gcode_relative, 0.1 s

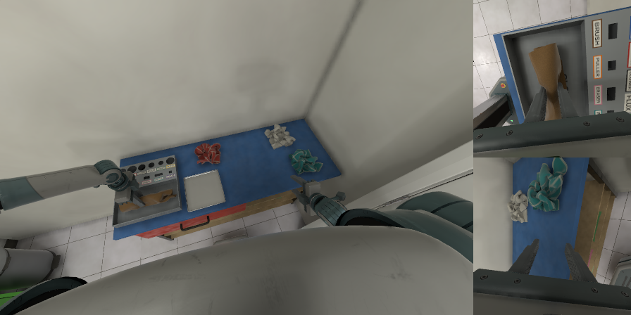R 366 -345 873, 71 0 -71, -71 -1 -71, 61. L 453 377 821, -10 -1 -100, 99 7 -10, 24. Base. Head -12 58. Camera 119 -14 1611, 52 -11 -85, -21 -98 0

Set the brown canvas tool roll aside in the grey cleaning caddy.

T2 G91 G1 X1.3 Y-0.3 Z-0.1 A-0.1 B1.9 C0.0 S14.9
